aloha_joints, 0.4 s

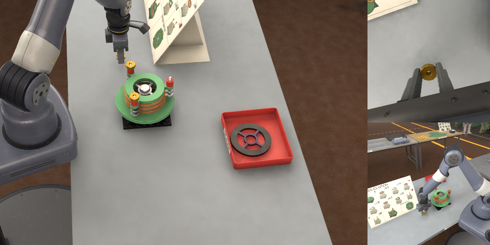R joints -34 50 93 -1 36 52, 426 246 841, 1 0 -100, -30 -95 0, 28. Torso joints 541. Base. Camera -95 -1137 2277, 31 56 -77, 90 -44 5
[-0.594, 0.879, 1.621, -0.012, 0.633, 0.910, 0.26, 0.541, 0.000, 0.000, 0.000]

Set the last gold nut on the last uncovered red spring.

[-0.592, 0.853, 1.624, -0.013, 0.659, 0.891, 0.00, 0.541, 0.000, 0.000, 0.000]
